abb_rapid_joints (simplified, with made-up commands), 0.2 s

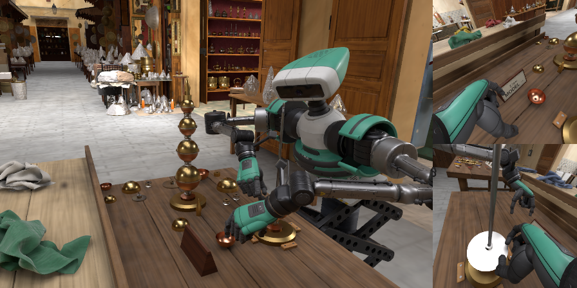R joints 105 38 -84 125 78 -50 48, 411 93 121, -31 30 -90, 65 76 3, 14, tips 19 27 107, 18 68 108, 6 44 66, -10 42 59, -22 41 53. L joints 105 80 -84 111 105 -49 13, 561 232 111, -15 -39 -91, -94 35 0, 50, tips 15 -2 125, 15 -91 126, 7 -44 74, -10 -40 66, -21 -39 59. Torso joints 69. Base. Camera 950 877 578, -41 -87 -29, -91 42 2
T_ROB_R: MoveAbsJ [104.8,38.3,-83.8,125.4,78.0,-49.6,47.8], v10, fine, tool0;
T_ROB_R: g_MoveTo 13.9;
T_ROB_R: Set_thumb [18.7,26.9,107.4];
T_ROB_R: Set_index [18.0,67.5,108.2];
T_ROB_R: Set_middle [6.4,44.1,66.3];
T_ROB_R: Set_ring [-9.9,41.6,58.6];
T_ROB_R: Set_little [-21.7,40.7,52.7];
T_ROB_L: MoveAbsJ [105.2,79.7,-83.6,111.2,104.8,-48.7,12.9], v10, fine, tool0;
T_ROB_L: g_MoveTo 50.3;
T_ROB_L: Set_thumb [14.9,-2.3,124.6];
T_ROB_L: Set_index [15.4,-91.4,125.7];
T_ROB_L: Set_middle [6.5,-43.9,74.1];
T_ROB_L: Set_ring [-10.3,-40.1,65.8];
T_ROB_L: Set_little [-21.3,-39.1,59.4];
Set_torso [68.7];
Set_base [0.0,0.0,0.0];

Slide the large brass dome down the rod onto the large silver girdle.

T_ROB_R: MoveAbsJ [103.2,45.3,-82.4,126.3,83.7,-49.0,38.9], v200, fine, tool0;
T_ROB_R: g_MoveTo 15.2;
T_ROB_R: Set_thumb [17.2,25.2,106.9];
T_ROB_R: Set_index [17.7,68.3,108.1];
T_ROB_R: Set_middle [6.4,43.1,73.3];
T_ROB_R: Set_ring [-10.0,40.6,63.5];
T_ROB_R: Set_little [-20.8,39.6,57.3];
T_ROB_L: MoveAbsJ [105.3,79.7,-83.6,111.2,104.7,-48.8,13.0], v10, fine, tool0;
T_ROB_L: g_MoveTo 50.2;
T_ROB_L: Set_thumb [15.0,-2.4,124.7];
T_ROB_L: Set_index [15.5,-91.6,125.7];
T_ROB_L: Set_middle [6.6,-43.9,74.2];
T_ROB_L: Set_ring [-10.4,-40.3,65.9];
T_ROB_L: Set_little [-21.7,-39.6,59.0];
Set_base [0.1,0.1,0.0];
